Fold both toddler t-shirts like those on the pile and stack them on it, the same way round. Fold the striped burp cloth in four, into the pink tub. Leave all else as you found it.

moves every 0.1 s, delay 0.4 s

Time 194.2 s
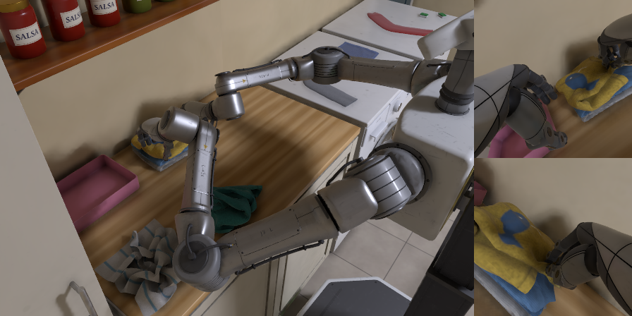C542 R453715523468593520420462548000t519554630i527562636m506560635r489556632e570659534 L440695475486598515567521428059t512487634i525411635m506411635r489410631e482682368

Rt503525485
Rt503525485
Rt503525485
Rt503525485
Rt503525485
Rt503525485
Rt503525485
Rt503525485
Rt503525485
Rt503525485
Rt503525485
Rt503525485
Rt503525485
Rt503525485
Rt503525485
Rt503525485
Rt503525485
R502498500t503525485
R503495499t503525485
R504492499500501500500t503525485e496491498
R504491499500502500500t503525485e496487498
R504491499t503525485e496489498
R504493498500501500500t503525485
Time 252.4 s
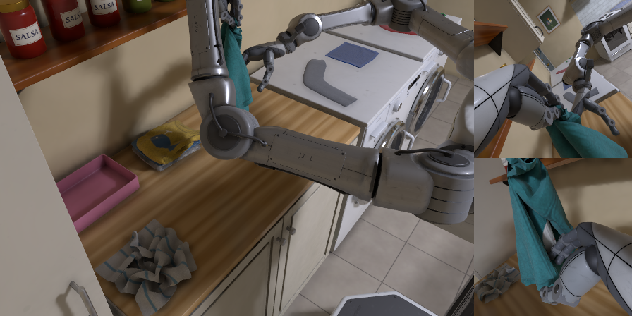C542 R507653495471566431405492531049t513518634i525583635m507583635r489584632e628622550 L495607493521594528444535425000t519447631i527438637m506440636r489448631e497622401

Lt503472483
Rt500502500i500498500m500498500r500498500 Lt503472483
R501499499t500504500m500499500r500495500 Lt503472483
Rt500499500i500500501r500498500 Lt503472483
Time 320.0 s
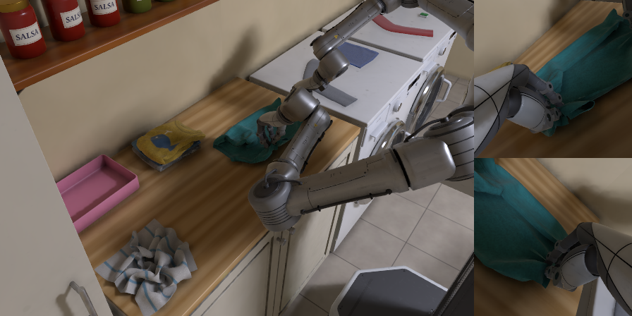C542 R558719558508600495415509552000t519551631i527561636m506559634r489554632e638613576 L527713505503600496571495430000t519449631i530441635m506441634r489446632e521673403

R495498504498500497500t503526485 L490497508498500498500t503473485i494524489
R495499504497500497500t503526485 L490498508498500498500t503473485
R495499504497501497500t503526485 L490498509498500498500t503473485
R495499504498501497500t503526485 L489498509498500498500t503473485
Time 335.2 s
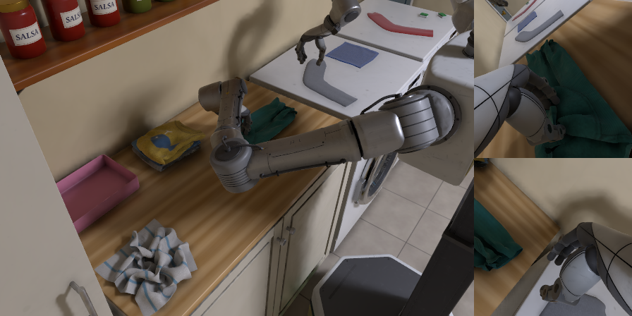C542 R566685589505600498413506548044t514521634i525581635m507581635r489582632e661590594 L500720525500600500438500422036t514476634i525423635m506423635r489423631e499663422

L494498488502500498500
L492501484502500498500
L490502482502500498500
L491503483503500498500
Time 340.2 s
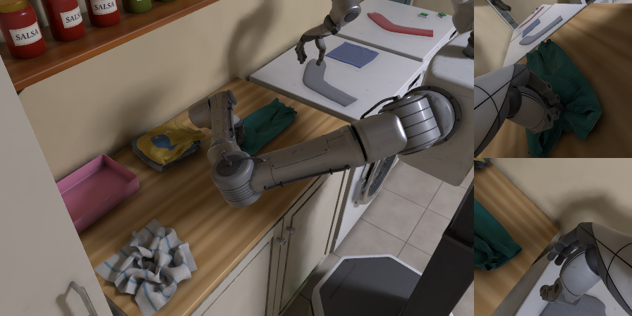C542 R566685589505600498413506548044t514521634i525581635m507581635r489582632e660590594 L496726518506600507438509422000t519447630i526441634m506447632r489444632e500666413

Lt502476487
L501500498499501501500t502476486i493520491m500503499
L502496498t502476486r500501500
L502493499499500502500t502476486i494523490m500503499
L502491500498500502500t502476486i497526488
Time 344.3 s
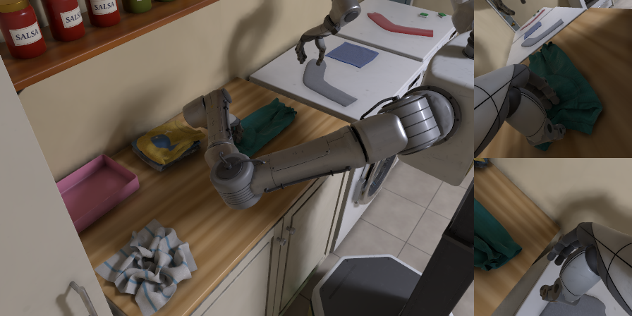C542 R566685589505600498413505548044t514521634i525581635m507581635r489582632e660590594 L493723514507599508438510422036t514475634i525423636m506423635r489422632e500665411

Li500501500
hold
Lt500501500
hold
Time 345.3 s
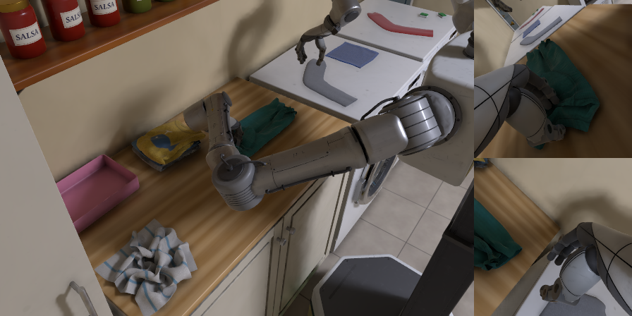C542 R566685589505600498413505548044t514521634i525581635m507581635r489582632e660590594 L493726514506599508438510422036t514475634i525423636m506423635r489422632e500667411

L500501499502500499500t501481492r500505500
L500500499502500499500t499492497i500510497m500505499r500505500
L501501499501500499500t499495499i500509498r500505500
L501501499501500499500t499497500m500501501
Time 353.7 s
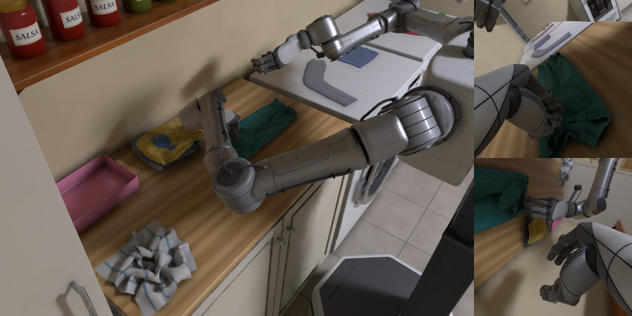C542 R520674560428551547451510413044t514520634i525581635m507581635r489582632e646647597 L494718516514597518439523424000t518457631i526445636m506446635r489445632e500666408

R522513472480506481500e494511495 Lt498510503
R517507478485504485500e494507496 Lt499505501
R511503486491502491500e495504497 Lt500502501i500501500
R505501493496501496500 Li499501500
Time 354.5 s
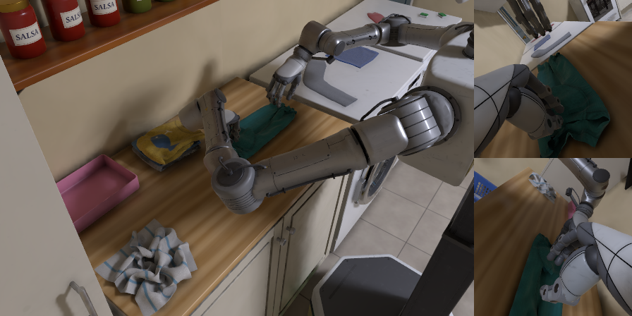C542 R538694538488599500425491434044t514520634i525581635m507581635r489582632e640658592 L494718516514597518439523424001t517461633i526443636m506446635r489445632e500666408

Lt500498501
R498501497 L501497500t500500501i500494500m500493500r500494500
R487504487501498500500 L500493501498500501500
R477507478501497500500 L498490502496500501500i500496500m500495500
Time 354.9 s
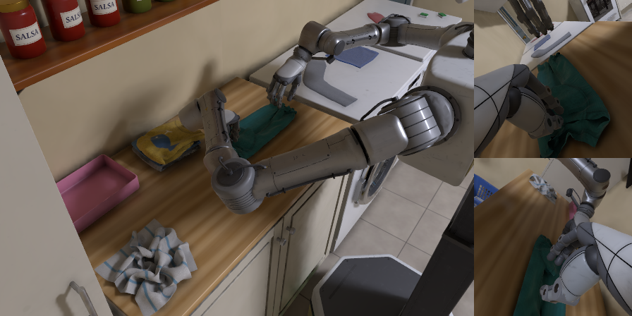C542 R538694537489599499425491434044t514520634i525581635m507581635r489582632e640658592 L494718516514597518439523424000t517461633i525445635m506446635r489445632e500666408

R473508475502497501500 L497489503495501500500t500502500i500496500m500496500r500496500
R474508475502497501500 L497491503495501500500i500498500
R476508476501497501500 L498492503495500501500t499504500i500495500m500495500r500495500
R478508477501497501500 L497494503496500501500t500502500i500498500m500498500r500498500
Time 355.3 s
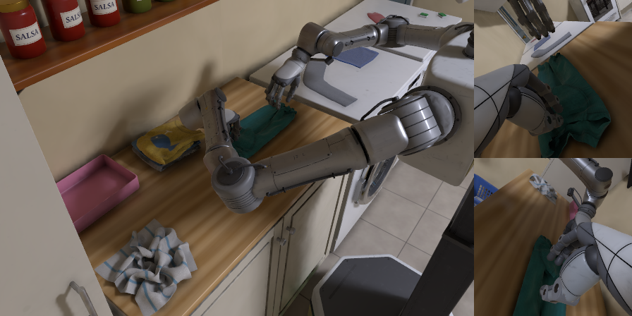C542 R536695535489599500426492433044t514520634i525581635m507581635r489582632e637659591 L494717516514598517439522424003t517460634i525441635m506441635r489440631e500666409

R478508478501497501500 L496496504497500501500t499504500i500496500m500496500r500496500
R479509480501497501500 L496499504498500501500t500502500i500498500m500499500r500498500
R480509481502497501500 L494500505498500501500t499505500i500495500m500496500r500495500
R482508482502497501500 L493500505t500502500i500498500m500498500r500499500
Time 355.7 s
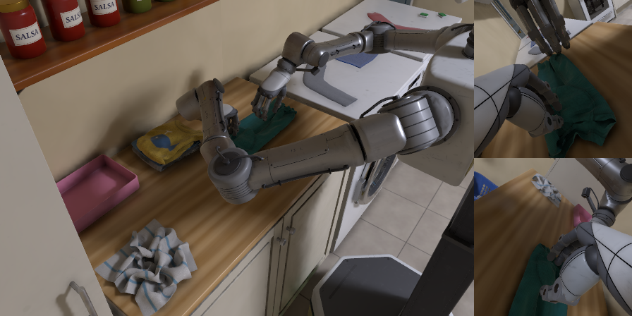C542 R524700525489599501429493430044t514520634i525581635m507581635r489582632e623661584 L492714517513599510438516423010t516462634i525437635m506436635r489436631e498662413

R484508484501497501500 L492500505499500501500t499504500i500496500m500495500r500496500
R486508485501497501500r500499500 L492500505499500501500t500501500i500499500m500498500r500499500
R488508487501497501500 L492500505498500501500t499505500i500496500m500496500r500495500
R489509489501498501500 L493501504498500501500t500502500i500498500m500499500r500498500
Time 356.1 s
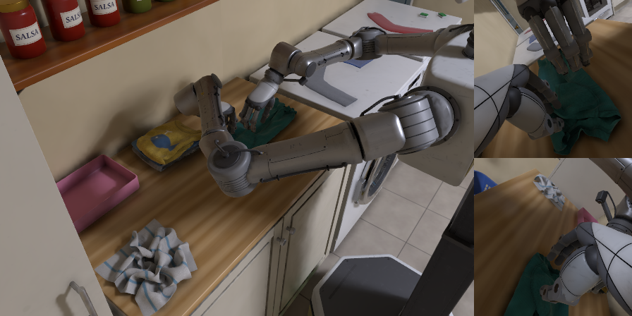C542 R514704516489599503433494426044t514520634i525581635m507581635r489582632e612662576 L489714518512599506438512422017t516466634i525433635m506433635r489432631e498661417

R491509491501498501500 L494501504t499505500i500495500m500496500r500495500
R494509493502497501500 L495501503499500502500t500501500i500498500m500498500r500499500
R497508495502497501500 L497501502498500502500t499504500i500496500m500495500r500496500
R498508497501497501500 L499502501t499506500i500494500m500493500r500494500
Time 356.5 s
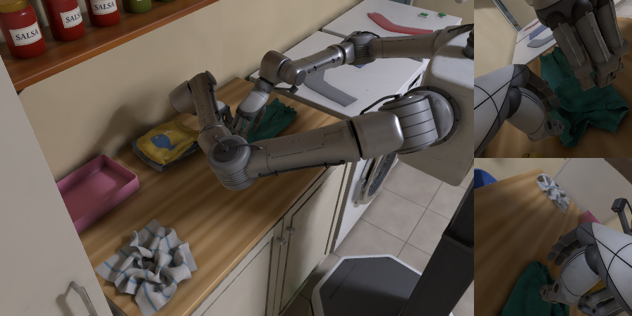C542 R507708509488599504436495423044t514520634i525581635m507581635r489581632e605663569 L485714520512599504438510422024t515470634i525429635m506429635r489428631e498660422

R500509499 L501503501
R501510500 L501504501m500497500
R501509499 L501504500
R501509499 L502505499
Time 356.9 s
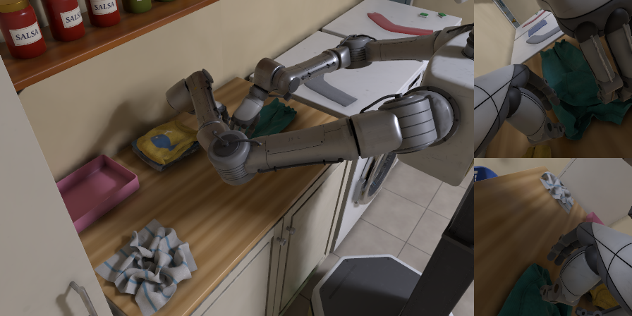C542 R503712506487599506439497421044t514520634i525581635m507581635r489581632e601664565 L482715522510599502438508422032t515473634i525425635m506425635r489425632e498660426

R501509499 L502506499
R501509500 L502507500
R501509500 L501508500
R501509500 L501508500
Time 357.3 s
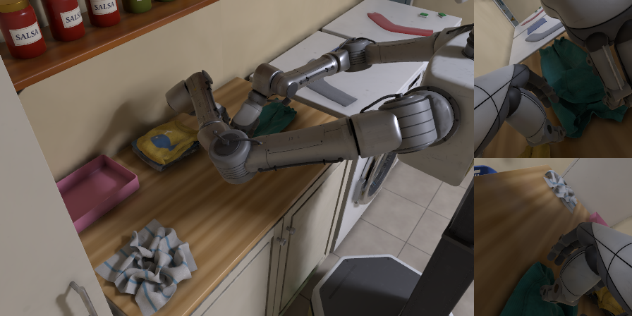C542 R503717505487599506441497420044t514520634i525581635m507581635r489581632e601666564 L482717522510599501438507422043t514479634i525420635m507419635r489419632e498660427

R502510500 L502508500
R502510500 L502509500
R502509500 L502510500
R501508500 L502509500
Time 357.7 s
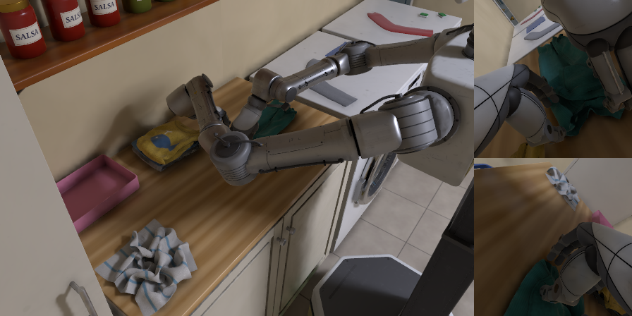C542 R503721505487599506440496420044t514520634i525581635m507581635r489581632e601668562 L482721522510599501438507422043t514479634i525420635m507419635r489419632e499662427

hold
Rt500501500 L501503499
hold
Lt500501500
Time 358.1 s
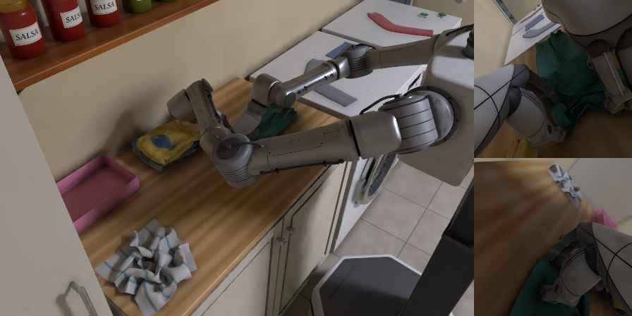C542 R503726505487599506440496420044t514520634i525581635m507581635r489581632e602671561 L482725522510599501438507422043t514479634i525419635m507419635r489419632e500664428

Rt500502500i500498500m500498500r500498500 Lt500499500i500502500m500502500r500502500
Rt500505500i499497500r500496500 L501503500t500495499m500501500r500505500
R502504501t501516497i499491498m500495499r500495500 Lt501488498i499506499m500503499r500505500
Rt503530493i499484497m500492498r500496500 L502503501501500499500t502478495i499510498m500505499
R502503501498500501500t504537488i499480495m500489497r500496500 Lt503470491i499516496m500508498r500502500
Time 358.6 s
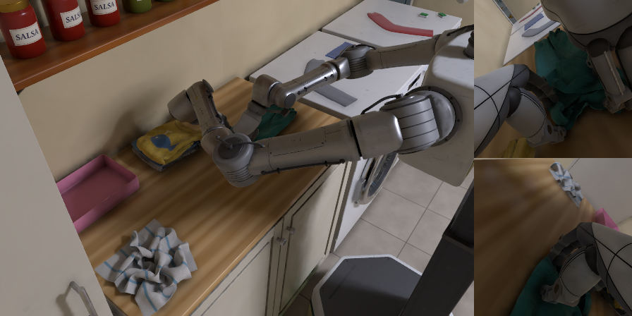C542 R503726505487599506441497420044t514521634i525581635m507581635r489581632e601671561 L482726522509600501438507422043t514478634i525419635m507419635r489419632e500665429

R502502500t502527491i499485496m500490498r500495500 L502501500t502473490i499516496m500509498r500503500
R503500500t500511496m500493499r500493500 Lt500484494i499512497m500508499r500504500
R503500501t498503500i499493499m500496500r500493500 L502500499500500500500t499493498i499508498r500505500
R503500501499500501500t498499502i499495500m500498501r500494500 Lt499496500i499507499r500505500
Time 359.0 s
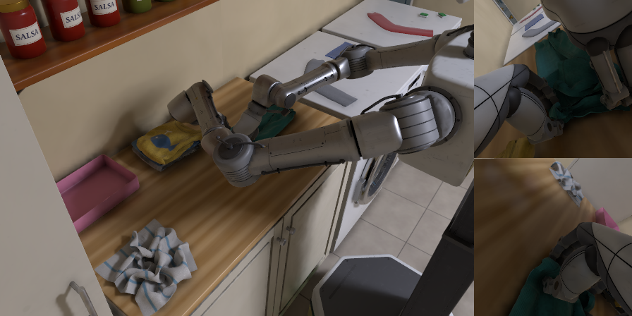C542 R503726506487599506440497420014t517540630i524568633m507574634r489576632e601671561 L482726522510599502438508422021t517463631i524427634m507424634r489424632e500665429

Rt498496502i500496500r500496500 L502500500500500499500t498497500m500503501r500505500
Rt498496502i500497500r500496500 Lt498499501i500506499
R502501501t498494503i500498500m500499501 L502501500501500500500t498500500r500503500
Rt498497502 Lt499498500m500503500r500503500
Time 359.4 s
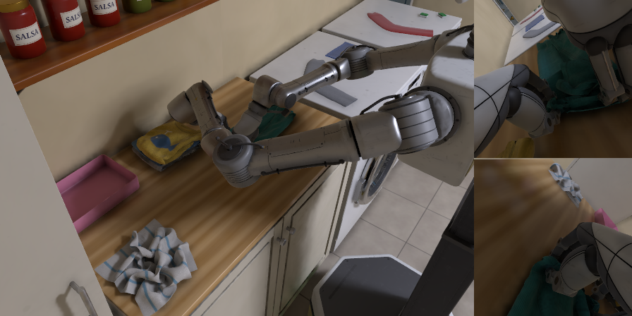C542 R503727506486599505441495420002t519547629i524565634m507567633r489568632e602672562 L482726522511599502438508422002t519451628i524433633m507431633r489429632e500665429

R502502502499500500500t499498501i500498499m500498500r500498500 Lt499498500
R502502502t499501500i500495499m500497499 Lt499493497i499507498m500503499
Rt499503499i500494498m500496499 L502501500500500499500t500487495i499511497m500505499r500501500
Rt499504499 Lt500487495
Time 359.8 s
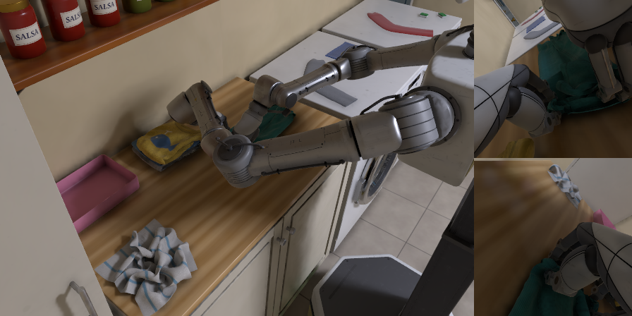C542 R503726506485599504441494420005t518544631i524564635m507567635r489563632e603672562 L482726523511599503438510422003t518453630i524435634m507433634r489434632e500666429

Rt501514495i498488496m499494498r500499500 Lt502478489i498516494m499508497r500501500
Rt502525487i497482492m499491496 Lt502475487i498518493m499509497r500502500
Rt502526487i497481492m499491496r500498500 Lt502475487
Rt502526486i497480491m500491496 Lt502475487i497519493m500509497
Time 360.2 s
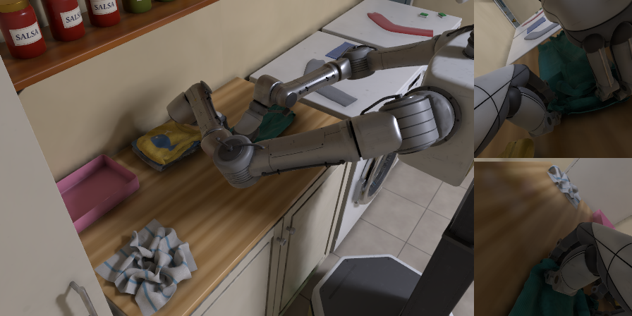C542 R503726506485599503441493420002t518545631i525563634m507565634r489562632e603672562 L482726523512599504438511422002t518453630i524435634m507434634r489436632e500666429

Rt502526487 Lt502475486m500510496r500501500
Rt503526486i497479491m500491496r500498500 Lt503474486i497520492m500511496r500502500
Rt503526486 Lt503474486
Rt503526486i498478491 Lt503474486
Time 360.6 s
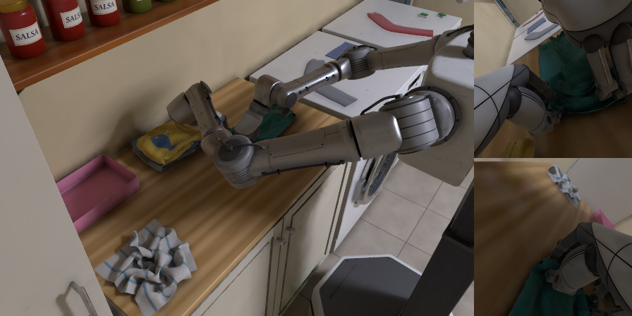C542 R503726506485599503441493420000t518547631i525563635m506562634r489560632e603672562 L482726523512599504438511422001t518452630i526436634m506435634r489438632e501666429

Rt503526486 Lt503473486
Rt503527486m500490496 Lt503473486
Rt503526486r500499499 Lt503473486i496521492
R502502500500500500500t503527486m500490496 Lt503473485r500501500
Rt503527486i491481492m499489496r500498500 Lt503473485i497522491m499512495
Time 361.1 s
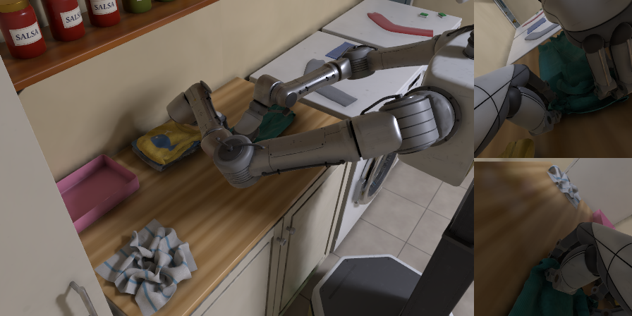C542 R503726506485599503441493420000t518548631i527562635m506562634r489558632e603672562 L482726523512599504438511422000t518452631i525436635m507435634r489440632e501666429

Rt503527486 Lt503473485
Rt503527485i493479490 Lt503473485
Rt503527485i498475489 Lt503473485m500511496
Rt503527485m501490495 Lt503473485
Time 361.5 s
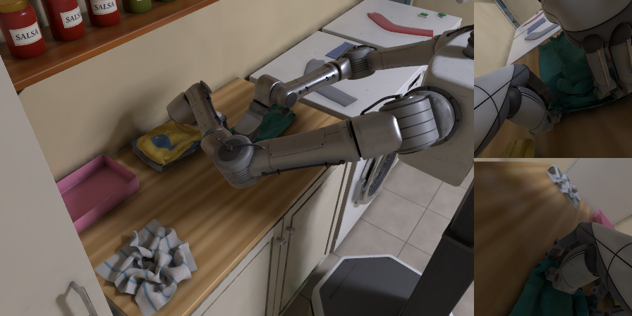C542 R503726506485599503440493420000t519549631i530560635m507561634r489557631e604672562 L482726523512599504438511422000t518452631i523435635m507436634r489440632e500666429

Rt503527485r500499500 Lt503472485
Rt503527485m500489495 L501502499t503472485
Rt503527485 Lt503472485r500501500
Rt503527485 Lt503472485i498523490
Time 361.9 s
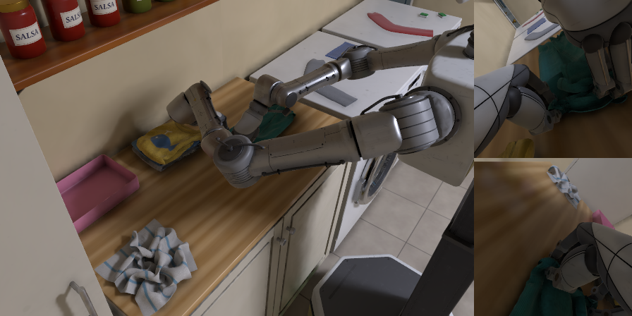C542 R503726506485599503441493420000t519549631i525562636m505560635r489556632e604672562 L482726523512599504438511422000t518452631i523435635m506436635r489441632e501666429

Rt503527485 Lt503472484
Rt503527485 Lt503472484
Rt503528485 Lt503472485
Rt503528485 Lt503472485
Rt503528485 Lt503472485
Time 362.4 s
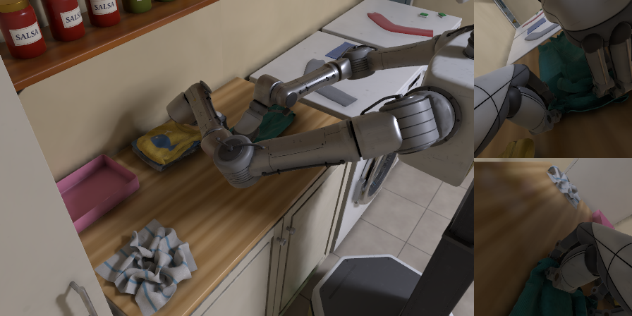C542 R503726506485599503441493420000t519549631i526562636m506560635r489555632e604672562 L482726523512599504438511422000t518452631i521435635m506437635r489442632e500666429

Rt503528485 Lt503472485
R502502500500500500500t503528484r500499500 L501501500t503472485
R503498500t503528484 L502498500499500501500t503472485e498495504
R503495501499500501500t503528484m500488494 L502494501t503472485
R504492501498501501500t503528484 L502491502498499501500t503472484
R505489501498501501500t503528484 L503488503498499502500t503472484
R505488501499500502500t503528484 L504487503t503472484
R505488502499500502500t503528484 L505488502499499501500t503472484
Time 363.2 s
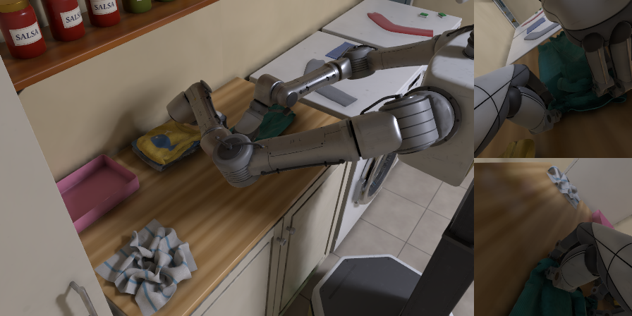C542 R503725506484599503440493420000t519550631i526562636m506560635r489554632e604672563 L482726523512599503438510422000t518451631i520435635m506438635r489442631e500665429

R504489502499501501500t503528484 L504489503499499501500t503472484
R504489503498501501500t503528484 L504488504499499501500t503472484
R505487504498500501500t503528484 L505487504498500502500t503472484
R506487505498500501500t503528484 L506487505498500502500t503472484
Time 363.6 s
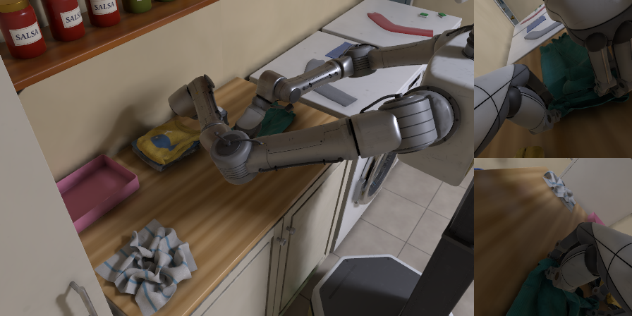C542 R505722507482598500440490421000t519550631i526562636m506560635r489554632e606672565 L483721524510599501438507422000t518451631i520435635m506438635r489442631e499662428

R506486505498500502500t503528484 L507486506498499502500t503472484
R507486506497500502500t503528484 L507485506498499502500t503472484
R508485507t503528484 L507484507498499502500t503472484
R508485508498500502500t503528484 L508484508497499501500t503472484
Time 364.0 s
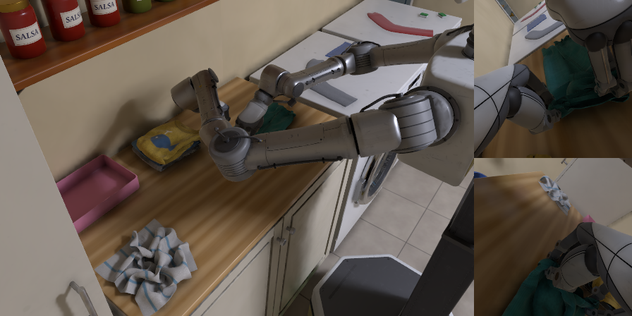C542 R506717508481598498440487421000t519550631i526562636m506560635r489554632e608671568 L484716525508600499439504421000t518451631i520435635m506438635r489442631e498660429

R508485509498500502500t503528484 L509485508497500501500t503472484
R509486509497500501500t503528484 L509486509498500502500t503472484
R510487510497500501500t503528484 L509487510498499502500t503472484
R510489510498500502500t503528484 L510487510498499502500t503472484
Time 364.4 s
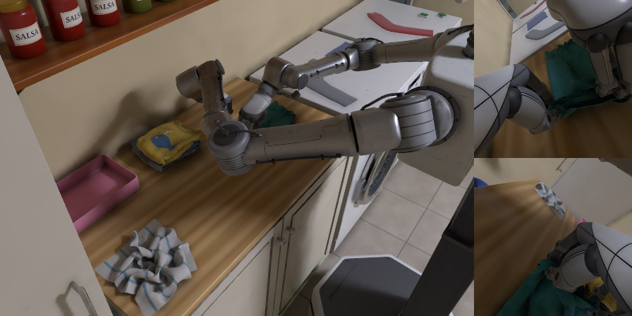C542 R508710511478598495440483422000t519550631i526562636m506560635r489554632e611670571 L486710528505600496440500420000t518451631i520435635m506438635r489442631e497657430

R510489510498500502500t503528484e511495510 L510488511498500502500t503472484
R510489511497500502500t503528484e511493511 L511489511498500502500t503472484
R512489513497500502500t503528484e513495511 L512489512498499502500t503472484
R513489514498500502500t503528484e515498510 L513489513498499502500t503472484
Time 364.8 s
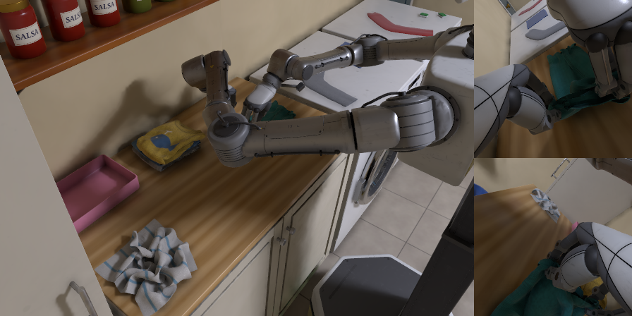C542 R511705515476597491440478423000t519550631i526562636m506560635r489554632e616668576 L489705532503600492441496420000t518451631i520435635m506438635r489442631e497653434

R514489514498499502500t503528484 L513489515498499502500t503472484
R513490515497500502500t503528484 L513490515498499502500t503472484
R514493514497500502500t503528484 L514491515498500502500t503472484
R514494514497500502500t503528484 L514493515498500502500t503472484e505492521
